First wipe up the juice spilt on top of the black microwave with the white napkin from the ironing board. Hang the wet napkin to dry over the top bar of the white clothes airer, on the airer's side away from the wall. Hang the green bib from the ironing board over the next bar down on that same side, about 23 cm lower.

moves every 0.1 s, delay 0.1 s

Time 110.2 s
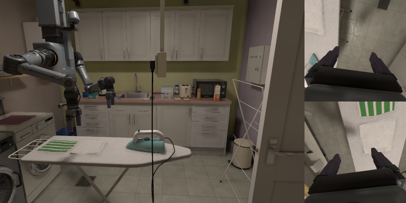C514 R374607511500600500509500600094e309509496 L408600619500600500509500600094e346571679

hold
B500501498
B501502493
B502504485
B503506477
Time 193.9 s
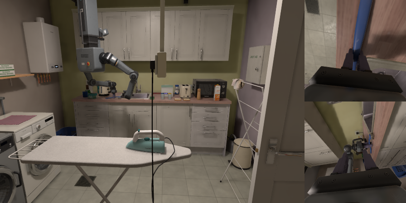C514 R403614858465500594500600500045e447547768 L355647921500600500509500600017e295577856

hold
L500499500
L500497500
L500495500
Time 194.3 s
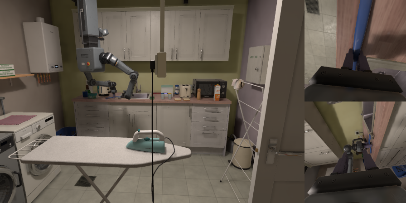C514 R403614858465500594500600500045e447547768 L355647921500600500509500600017e295577856

L500494500
L501494500
L501494500
L500495500
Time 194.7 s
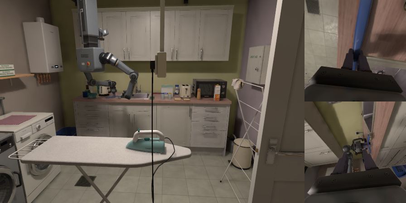C514 R403614858465500594500600500045e447547768 L355644921500600500509500600017e295577855

hold
hold
hold
L502492499500497500500
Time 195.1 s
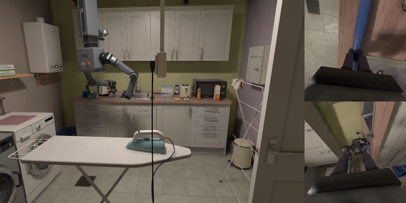C514 R403614858465500594500600500045e447547768 L355644921500600500509500600017e295578855

L503484498500494500500
L505475496500490500500
L507470494500486500500
L509474494500483500500
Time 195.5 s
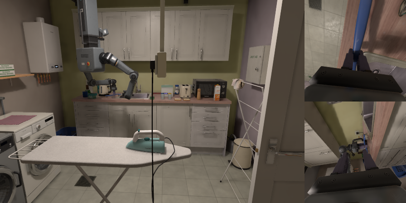C514 R403614858465500594500600500045e447547768 L357634919500600500494500600017e296578852

L510483494500482500500
L510490495500482500500
L510493496500482500500
L510495497500482500500
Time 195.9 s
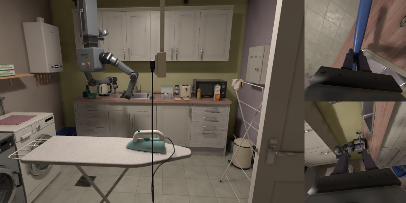C514 R403614858465500594500600500045e447547768 L361628917500600500466500594017e298578852

L510495497500482500500
L509495496500483500500
L509496496500483499500
L510496496500482499500
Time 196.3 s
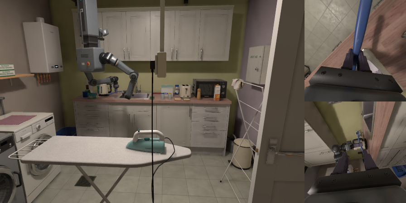C514 R403614858465500594500600500045e447547768 L365626915500600500442500581017e300577853

L510495496500482500500
L510495496500482500500
L510495496500482500500
L510495496500483500500
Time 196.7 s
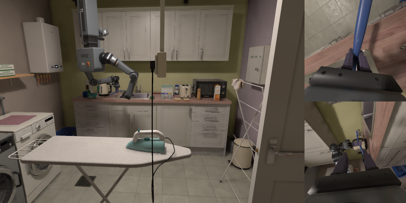C514 R403614858465500594500600500045e447547768 L370624913500600500421500562017e302576854

L509495497500483500500
L509496496500482500500
L510496496500482500500
L510495496500483500500
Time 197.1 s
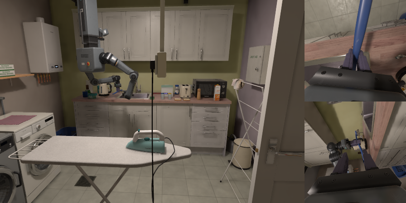C514 R403614858465500594500600500045e447547768 L374622911500600500408500538017e304575855

L509495497500482500500
L509495496500482500500
L510495496500482500500
L510495496500482500500
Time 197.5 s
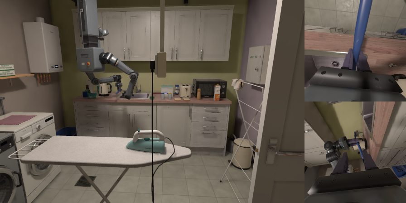C514 R403614858465500594500600500045e447547768 L378620910500600500401500511017e307573856

L510495496500483500500
L510495496500483500500
L510495496500482500500
L509496497500483500500
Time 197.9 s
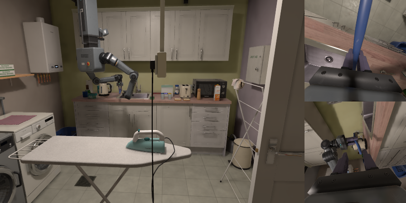C514 R403614858465500594500600500045e447547768 L383618908500600500401500483017e310571858

L508496497500485500500
L506497497500489500500
L504498498500492500500
hold
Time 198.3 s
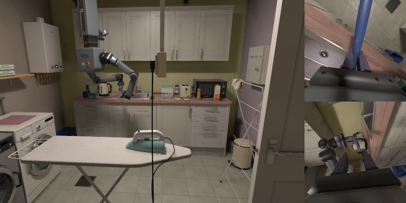C514 R403614858465500594500600500045e447547768 L385617906500600500406500466017e312570859

hold
hold
R499501504
R497502509501500501500e495507500
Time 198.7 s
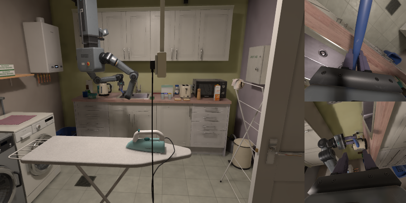C514 R403614859465500594500600500045e446547769 L385617906500600500406500465017e312570859

R493503517503500501500e490513502
R491505521503500501500e487516508
R491504524503500501500 L500499501
R491503524503500501500
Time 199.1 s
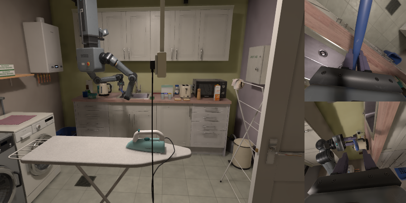C514 R400616868465495594498600505045e441554772 L385617906500600500406500465017e312570859

R492503521
R493501517
R495499515500500500500
R495499514
